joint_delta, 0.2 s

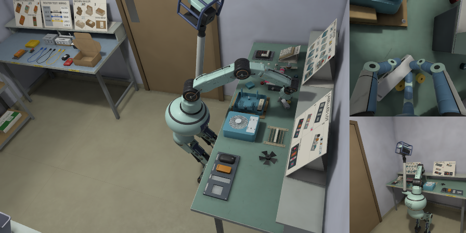R joints -23 48 66 25 66 -58, 482 345 26, -30 37 -88, 39 89 24, 23, tips 0 -24 146, 11 6 142, -17 13 145. Torso joints 196. Base. Camera 849 -1249 1569, -47 53 -71, 85 50 -18

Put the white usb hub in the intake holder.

R500496500500503501484t500510497i498499500m507490496 B500500500
